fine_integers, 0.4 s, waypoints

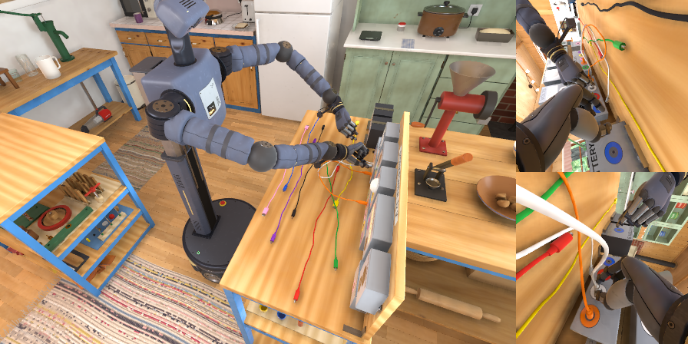R 736 68 919, 83 -7 -55, 8 100 0, 0, tips 15 37 123, 24 57 126, 7 45 63, -10 43 56, -22 42 51. L 683 257 920, 82 -8 -57, 10 100 0, 13, tips 15 -27 124, 15 -67 125, 7 -44 74, -10 -40 66, -21 -39 60. Base. Camera 586 -810 1691, -25 67 -70, 96 29 -7
73568,6821,91883,900,21470,-517,0,1476,3738,12346,2431,5690,12610,662,4463,6303,-1001,4283,5639,-2156,4151,5133,68265,25694,91991,1063,21783,-554,1300,1506,-2710,12409,1525,-6651,12505,667,-4368,7408,-992,-4012,6630,-2124,-3944,5960,0,0,0

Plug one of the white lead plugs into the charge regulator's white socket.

74195,6623,91755,925,21446,-569,0,1951,5575,11628,1943,3564,11567,657,4467,6384,-1014,4309,5628,-2114,4148,5187,68478,25741,91852,1061,21806,-562,1305,1501,-2693,12411,1507,-6674,12504,663,-4362,7412,-998,-4011,6638,-2101,-3953,5960,11,0,4
